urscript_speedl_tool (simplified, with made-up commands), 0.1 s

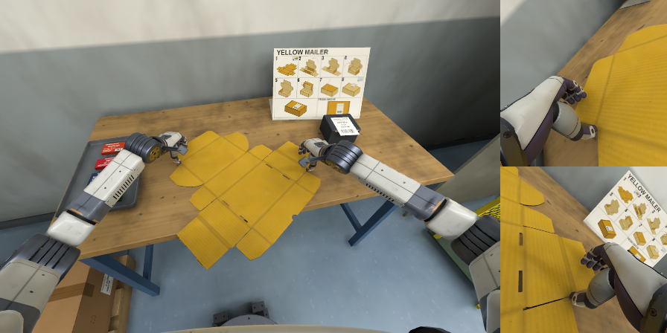R 208 556 522, -5 97 24, -20 -25 95, 61, tips 16 9 124, 21 84 126, 4 84 125, -12 85 122, -27 84 111. L -268 556 560, 3 97 24, -11 24 -97, 60, tips 15 -9 124, 21 -84 126, 4 -84 125, -12 -85 122, -27 -82 111. Base. Head -2 49. Camera 580, 0 75 66, 100 0 0

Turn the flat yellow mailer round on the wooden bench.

right: speedl(in_tool([0.043, -0.145, -0.027, -0.04, 0.10, -0.10]), a=5)
right: rq_move(89)
right: set_thumb([0.000, 0.000, 0.000])
right: set_index([0.000, 0.000, 0.000])
right: set_middle([0.000, 0.000, 0.000])
right: set_ring([0.000, 0.000, 0.000])
right: set_little([0.000, 0.000, 0.000])
left: speedl(in_tool([0.023, -0.084, 0.022, 0.00, 0.00, 0.00]), a=5)
left: rq_move(100)
left: set_thumb([0.000, 0.000, 0.000])
left: set_index([0.000, 0.000, 0.000])
left: set_middle([0.000, 0.000, 0.000])
left: set_ring([0.000, 0.000, 0.000])
left: set_little([0.000, 0.000, 0.000])
set_base([0.000, 0.000, 0.00])
set_head([0.00, 0.00])
